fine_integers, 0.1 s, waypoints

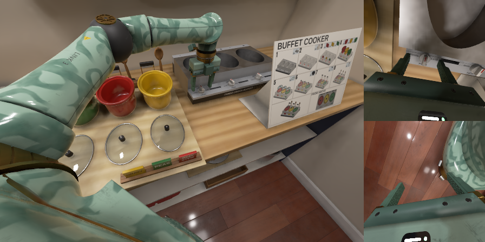R 83 -323 363, -26 0 -97, -1 100 0, 110. L 642 207 924, 1 0 -100, 76 -65 0, 70. Base. Head 30 50. Camera 178 39 1264, 56 32 -77, 50 -87 0
8272,-32305,36276,150,-28819,-5,11000,64165,20673,92427,28475,13215,81,6981,0,0,0,5245,8731

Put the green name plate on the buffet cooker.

8270,-32366,36275,147,-28818,-4,11000,63300,20173,94427,28552,13054,53,6981,-1,23,-2,5140,8713
